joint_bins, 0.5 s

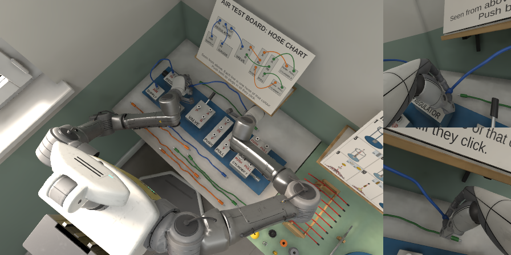R joints 57 52 -90 108 15 -60 123, 656 -159 832, 13 27 -95, 94 -33 3, 0, tips 18 42 122, 18 65 124, 7 49 68, -11 46 60. L joints 20 23 -47 107 -22 -83 98, 627 144 849, 41 -15 -90, -76 -61 -25, 1, tips 18 -38 122, 19 -61 123, 7 -48 68, -11 -47 60. Torso joints 755. Base. Camera 182 -265 2036, 22 23 -95, 56 -83 -7

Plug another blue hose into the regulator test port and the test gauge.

125 116 135 118 118 162 131 0 128 128 127 128 128 127 128 128 128 128 128 128 96 120 134 142 90 126 177 0 128 128 128 128 128 128 128 128 128 128 128 128 128 128 128 128
